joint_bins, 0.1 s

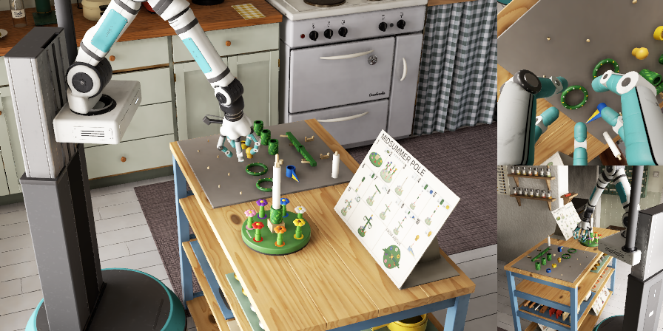R joints 4 27 122 34 31 -57, 524 42 952, 11 28 -95, 90 38 21, 60, tips 0 -38 146, 36 -12 146, 22 31 147, -22 31 147, -36 -12 147. Torso joints 752. Base. Camera 740 -1981 2073, -8 86 -50, 100 9 -1

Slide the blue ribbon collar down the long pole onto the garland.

115 128 129 120 125 148 97 128 128 128 128 128 128 128 128 128 128 128 128 128 128 128 128 128 128 128
